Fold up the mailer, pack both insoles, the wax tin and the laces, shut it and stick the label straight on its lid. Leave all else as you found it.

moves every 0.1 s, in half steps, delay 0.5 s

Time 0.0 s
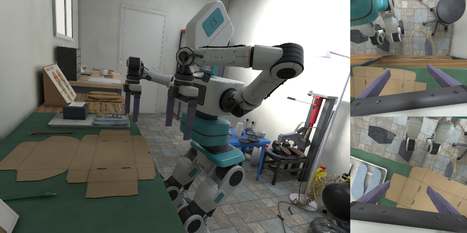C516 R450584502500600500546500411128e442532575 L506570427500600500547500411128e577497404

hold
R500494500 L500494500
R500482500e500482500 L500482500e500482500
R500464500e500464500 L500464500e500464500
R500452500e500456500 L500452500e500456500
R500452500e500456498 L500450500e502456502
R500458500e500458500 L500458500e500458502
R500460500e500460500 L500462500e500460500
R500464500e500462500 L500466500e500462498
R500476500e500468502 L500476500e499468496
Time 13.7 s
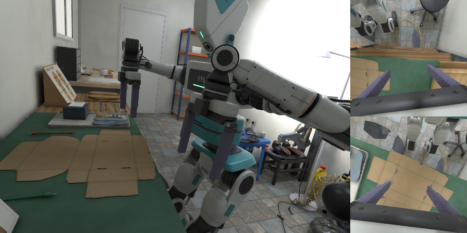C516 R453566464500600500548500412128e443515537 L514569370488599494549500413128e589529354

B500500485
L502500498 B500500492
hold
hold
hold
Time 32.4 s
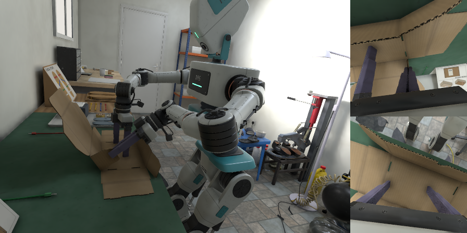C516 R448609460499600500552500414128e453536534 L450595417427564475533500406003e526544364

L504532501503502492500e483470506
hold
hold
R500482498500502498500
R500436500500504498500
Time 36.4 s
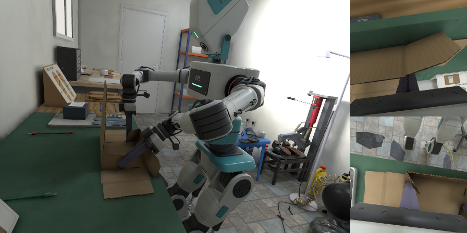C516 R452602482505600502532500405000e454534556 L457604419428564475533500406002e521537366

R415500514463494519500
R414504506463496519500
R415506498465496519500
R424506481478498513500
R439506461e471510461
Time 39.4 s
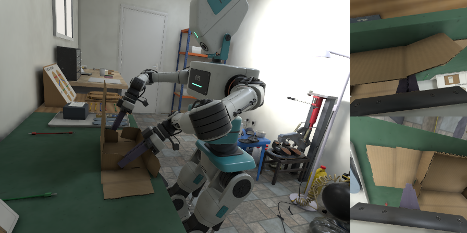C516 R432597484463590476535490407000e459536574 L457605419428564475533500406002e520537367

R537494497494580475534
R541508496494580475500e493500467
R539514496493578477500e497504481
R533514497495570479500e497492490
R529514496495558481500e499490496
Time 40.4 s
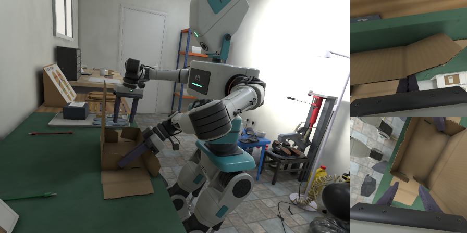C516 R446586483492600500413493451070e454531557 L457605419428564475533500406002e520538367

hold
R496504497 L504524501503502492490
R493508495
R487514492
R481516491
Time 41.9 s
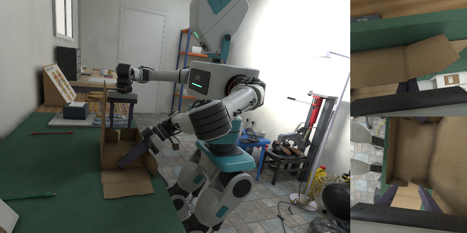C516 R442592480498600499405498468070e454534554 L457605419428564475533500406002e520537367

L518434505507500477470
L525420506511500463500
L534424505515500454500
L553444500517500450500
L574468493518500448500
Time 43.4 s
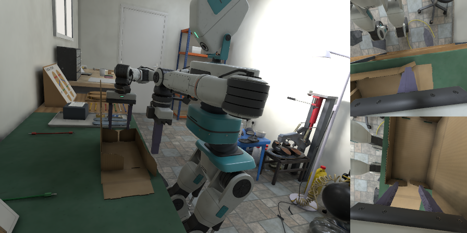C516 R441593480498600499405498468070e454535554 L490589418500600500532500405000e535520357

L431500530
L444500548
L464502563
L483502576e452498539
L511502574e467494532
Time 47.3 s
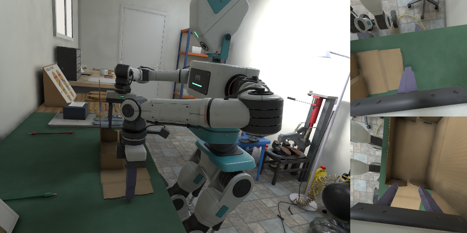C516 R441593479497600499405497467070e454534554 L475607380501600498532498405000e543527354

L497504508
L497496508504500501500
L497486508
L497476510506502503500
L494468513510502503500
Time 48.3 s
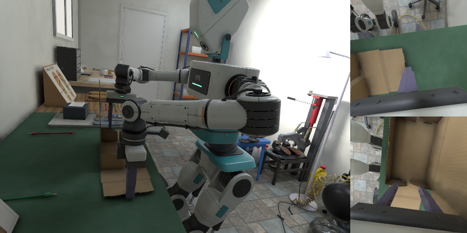C516 R441593479497600499405497467070e454534554 L474606382500600499532500405000e543527354

L497496506523500507500
L511522467521500507500
L515540456523500507500
L509550465525500508500
L502548484525500508500
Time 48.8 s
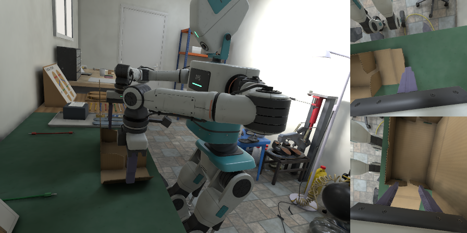C516 R441593479497600499406497467070e454534554 L472596388495599513532514406000e546525353

L495536505523500507500
L487516532519500507500
L482500552515500506500e492502501
L479486564513500506500
L478482568512502504500
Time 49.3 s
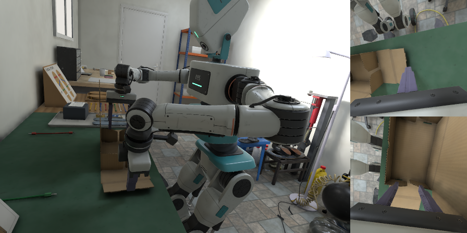C516 R441593479497600499405497467070e454534554 L475604382489593534530536412000e556531351

L487488536508500501500
hold
L498500502
hold
L497496504498500500540
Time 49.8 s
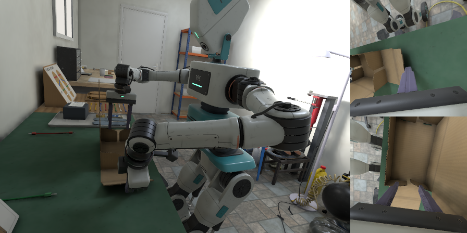C516 R441593479497600499406497467070e454535554 L471605392483586548527551419000e555532352

L491474517496500499540
L487448532492500497540
L486440538488500496540
L486444538488502496540
L484458542490502497536
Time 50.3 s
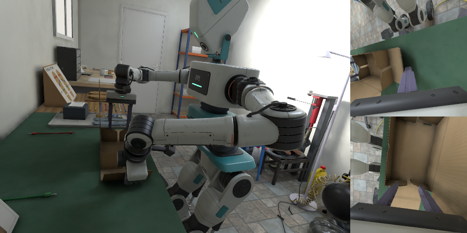C516 R441593479497600499406497467070e454535554 L470604395483585550527553420000e555532352

L483470546490500497500
Re501506504 L482482554494500497500e458482512
L480492556
L480498554498500498500
L481504550
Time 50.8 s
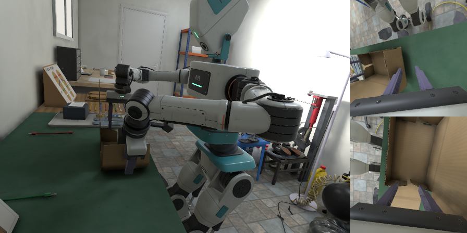C516 R441593479497600499406497467070e454535554 L467590403485589543528546416062e548527353

L481514546496500499500
L483526544492500497473
L489538531483502493500
L493548517473502490500
L497556506467500489500
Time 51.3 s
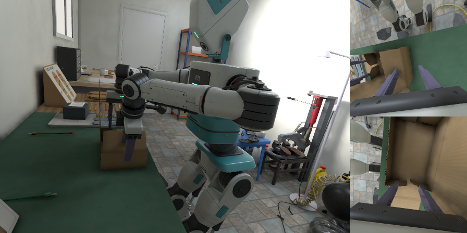C516 R441593479497600499406497467070e454534554 L463587416487591539530541414070e539525356

L498560500465500489500e439492544
L501560496468500487500e438494550
L499554496469500489500
L501536492481500493500
L501518490
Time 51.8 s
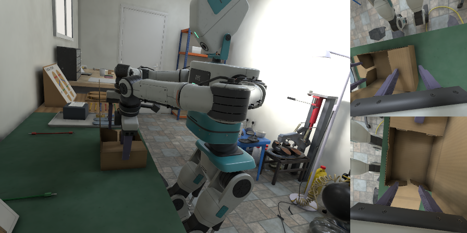C516 R441593479497600499406497467070e454534554 L460594425491596527531528409066e525524362

L501508490
L501504490500500500478
L502500488
L502498486
L501498490
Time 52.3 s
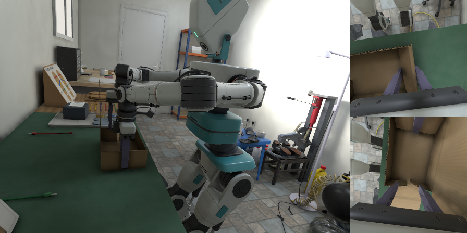C516 R441593479498600499405497467070e454534554 L460607425500600500532500405043e512524373

hold
L499500492498500500470
hold
hold
hold
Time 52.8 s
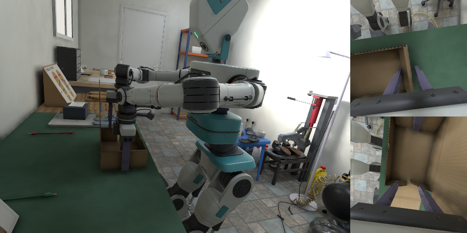C516 R441593479498600499405497467070e454534554 L461608423500600501532501405043e513524372

hold
L495506507500502502497
L495512507
L495518507
L495522507
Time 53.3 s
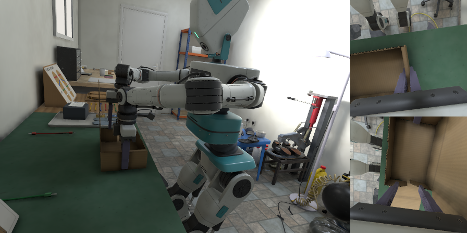C516 R441593479497600499405497468070e454534554 L461607421500600500533500405009e514524371

L495528507502502502504
L495532507
L495532507
hold
L497530508502500498504
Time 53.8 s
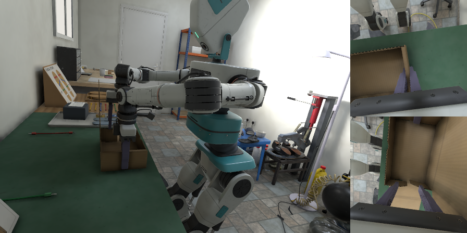C516 R441593479497600499405497468070e454535554 L461607421500600500533500405009e514524371

hold
L497528510503502496500
hold
hold
R498482512500490500500 L499520508
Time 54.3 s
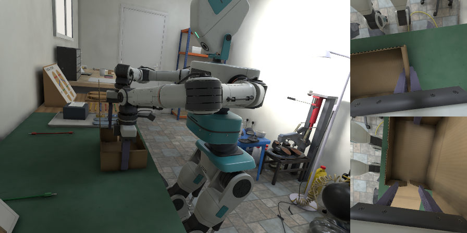C516 R441593479497600499405497468070e454535554 L461608421499600499533499406010e514524371

R494452527502476498460 L499516506
R485464548502452500460 L499512504
R478504568502428498460 L500508502
R474528579502416498500
R474530579504414499500
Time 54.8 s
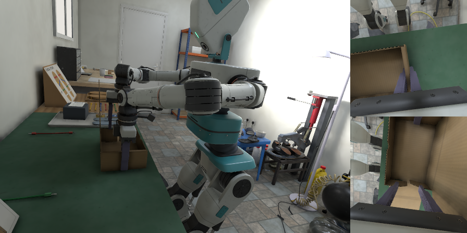C516 R441592479497600499406497467070e454535554 L461609421499600499533499405009e514524371

R475528575504414499460 L500508500
R475530575504414499470 L500508498
R473532573504414499500 L503508494
R474536567504416499500 L503508492
R481544550504430499500 L503508490
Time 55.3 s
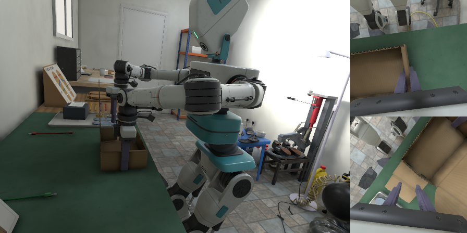C516 R436590496498600499440499420038e456532566 L461609421499600499532500405009e514524371

R485548532502450500500 L503508490
R491542517502474500500
R497532510
R497518504
hold
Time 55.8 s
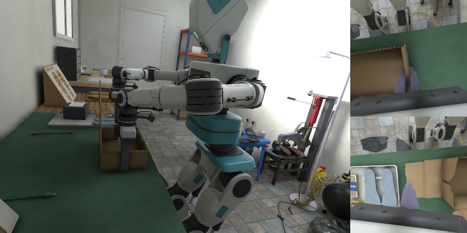C516 R429599516499600502515502401000e463534581 L461609420499600500531500405009e515524370

hold
hold
R504512501
R508524501 L503508496
R509518495
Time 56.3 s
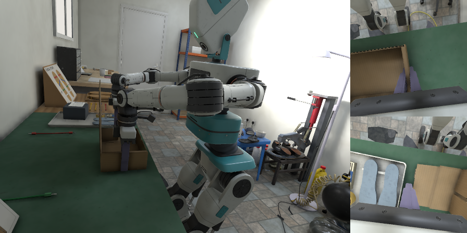C516 R428607519499600503532503405000e465537583 L461609420499600500531500405009e515524370

R508508487
R506508487
R504510488
R503506490496500497500
R503498490
R503486494494500499500
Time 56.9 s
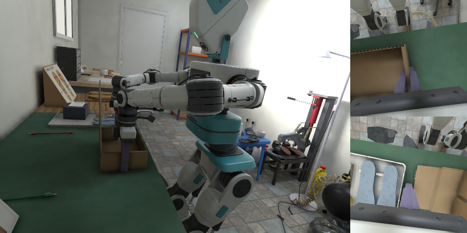C516 R429610519499600503532503405000e465538584 L461609419499600500531500405009e516524369

R501474494494500499500
R501468490492500497500
R504466486490500497500
R507462481488498496500
R508460473485498494500
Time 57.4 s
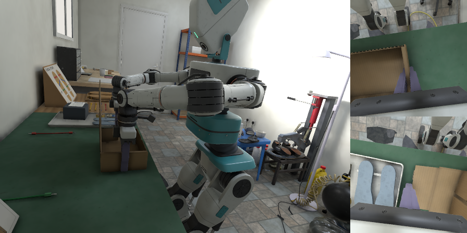C516 R430610518500600502532502405000e464538583 L461609419499600500531500405009e516524369

R511464463479500493500
R511472465477500493500
R500496498479498493500
R489520535479498493500
R485540544477500493500
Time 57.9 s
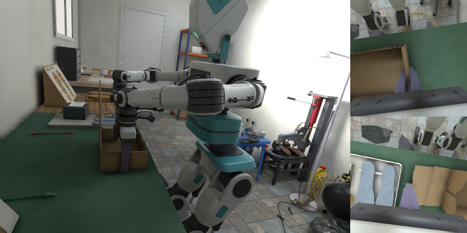C516 R430600515502600494532493405000e466535585 L461609419499600500531500405009e516524369

R487550534475500490500
R494546513477500491500
R501534492479500493500
R511518467481500495500e502508500
R515502450482500495500
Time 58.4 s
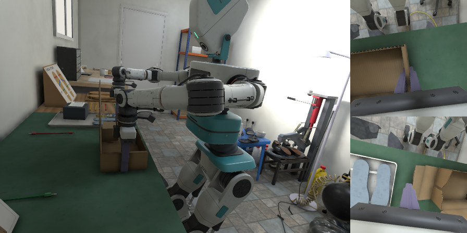C516 R430598516508596474531473409000e472537593 L461609419499600500532500405009e516524369

R521484438484500496500
R527474429489498494540
R527458427494498497540
R527448429500498500540
R515448456508500503540
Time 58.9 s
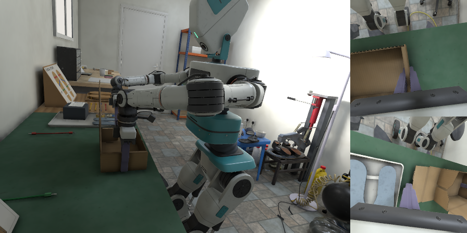C516 R430608516515589457529454416000e475540596 L461609419499600499532500405009e516524369

R513444464510500503540
R514456460510500501539
R515468456508500501500
R518482448
R518492444502500500500
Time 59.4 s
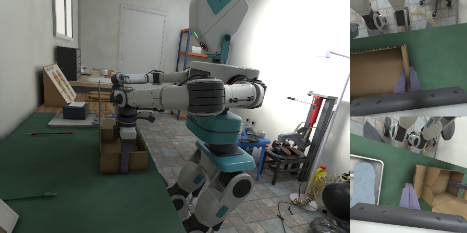C516 R435596502515587454528451417021e471539592 L462609418500600499532499405009e516524369

R518498446504500501500e476494460
R517504450e479496463
R515514454506498503500e481500463
R514526460510498503472
R508536471518500505500
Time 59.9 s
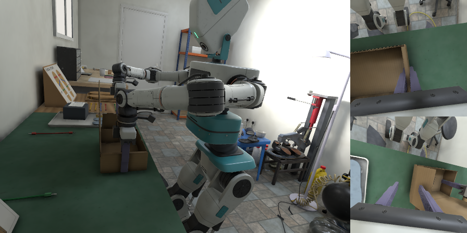C516 R438587492513590459529457414070e465536584 L462609418500600499532499405009e516524369

R504546484525500508500
R501556492531500511500
R500560498535500511500
R498558502533500511500
R497552506531500511500
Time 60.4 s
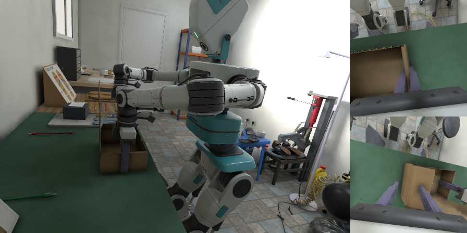C516 R443590479512593465530463412070e459536573 L462609418500600499532499405009e516524369

R497536508519500507500
R495518507
R495508509
R494502511500500500477
R494500515
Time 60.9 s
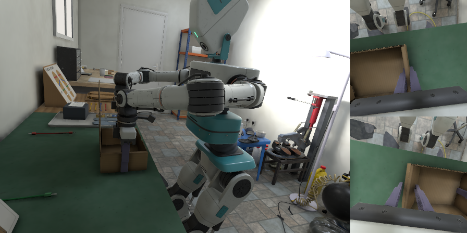C516 R444603476503600491532491406043e454536556 L462609418500600499532499405009e516524369

R494498515
R493500519504500501468
hold
hold
hold
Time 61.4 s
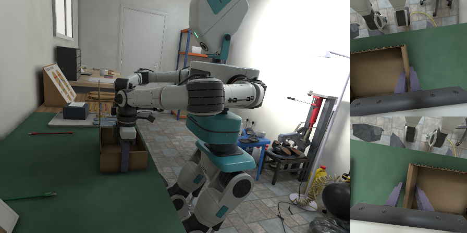C516 R443608478500600499532499405042e454537553 L461609419499600500532500405009e515524370

hold
R498506500500500500504
R498512500
R498518500
R498522500
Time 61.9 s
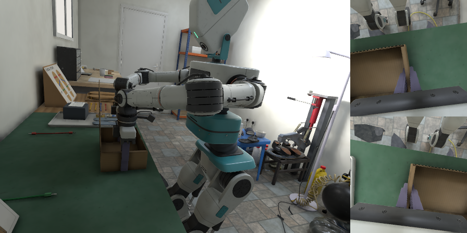C516 R443607479500600500532500405009e454536554 L461609420499600500532500405009e515524370

R498528500
R498530500
R500530502
hold
hold
R500514500500500498490 L503502494500500498490
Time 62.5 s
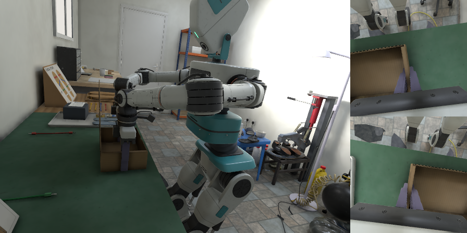C516 R442608479500600500532500405009e454537553 L461609420499600500532500405009e515524370

R500502500500500498521 L503500494500500498521
R500500500
R500498502
L503500496
L502498500500500500500
hold
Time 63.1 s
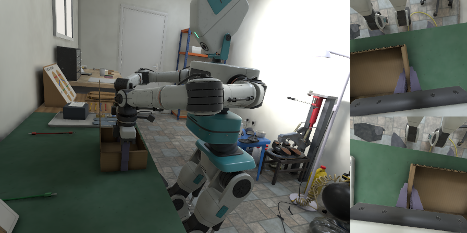C516 R442608479499600500532500405009e454537554 L461609420499600500532500405009e515524370

R500494500 L500494500
R500464500 L498462500
R500430500 L500428502
R500416498 L500410502
R497416506 L503412494
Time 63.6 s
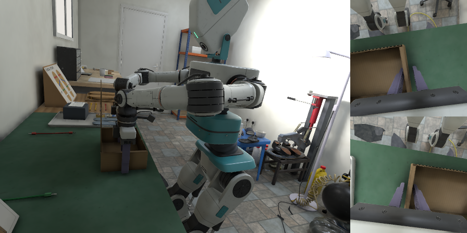C516 R442608480500600500532500405030e454537554 L462609419500600500532500405030e516524369

R484418538500502502500 L513426470506496501500
R469426576497502506540 L527442443512492502500e565480457
R457448601494504511540 L536450433516490502500
R451470614493508517540 L540452433518488505500
R446482617493508521540 L544456434518486505500
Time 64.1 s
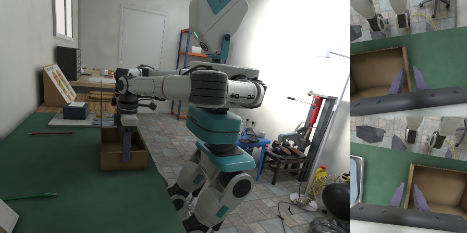C516 R442592480500600500532500405030e453529554 L462592419500600500532500405030e518516368

R444484617493508521526 L546458434518486503500
R446486617493510521500 L541462441516488502500
R449486614493508521500 L536468451512492502500
R453486602493508519500 L528478464506496499500
R459488587494506515500 L516486476
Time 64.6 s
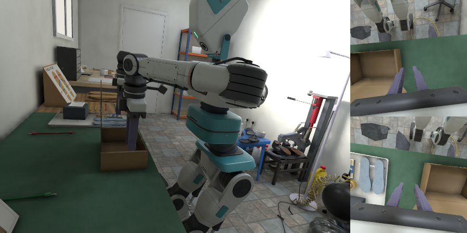C516 R433578501491599496529498404049e459524575 L469578405496599511539512409030e535514358

R471492562496504512500 L506494489
R482496542499504508500 L503498496
R491498521
hold
R498500500
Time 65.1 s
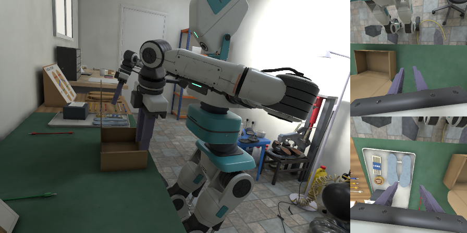C516 R418573534469594489521495402075e482525604 L480568390492597523547524415030e556517352

hold
hold
hold
hold
hold
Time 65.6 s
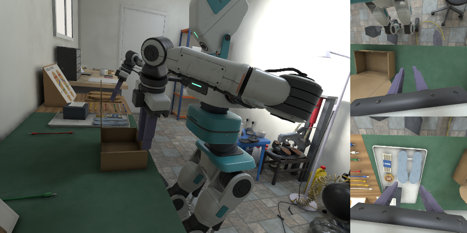C516 R414572542465593488520495402075e485525607 L481567389492597523547524415030e556517352

L502500498
hold
L500500500
hold
R504522511503498492489
R514560530509494479500
R517582539513490466500e480506487
R515578537516488458500e462504472
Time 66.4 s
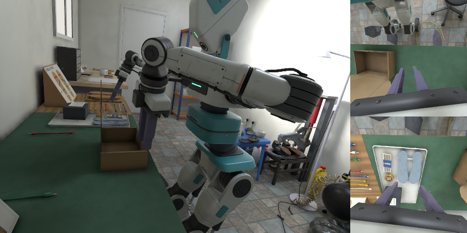C516 R414572542465593488520495402075e485525606 L481567389492597523547524415030e556517352

R512558530515488464500
R511540520510492475500
R508522513506496487500
R503510507
hold
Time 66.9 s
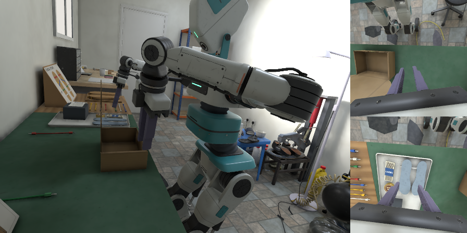C516 R417587549488599495526498403064e481527603 L481567389492597523547524415030e556517352

hold
hold
R500528500
R500556500
R500560500
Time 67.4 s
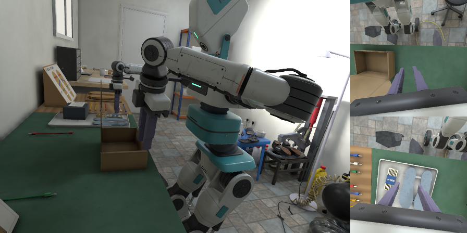C516 R419593552500600500529500404064e477528600 L481567389492597523547524415030e556517352

R500548500
R500536500
R500524500
R498512500
R500504502
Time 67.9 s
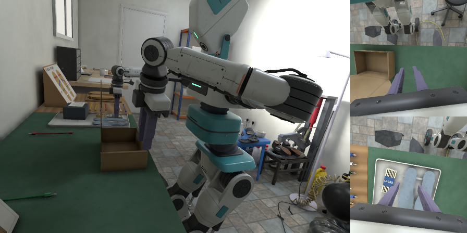C516 R419601552500600500529500404064e477530600 L481567389492597523547524415030e556517352

hold
R500500500500500500473
hold
hold
hold
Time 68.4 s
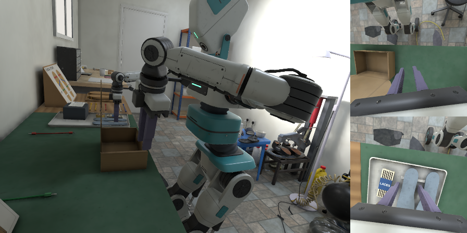C516 R419608552500600500529500404064e477532599 L481567389492597523547524415030e556517352

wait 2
R500442500
R503388496500504500500
R509376477500526500500
R519396452500550498500
R532436418500564498500e470480471
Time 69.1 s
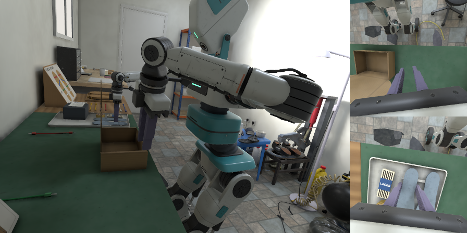C516 R419608552500600500529500404047e477532599 L481567389492597523547524415030e556517352

R544476391500570500500e463486460 Le502496500
R550494380500570500500
R550496378498570498500
R548496378496572499500
R548498378498572500500
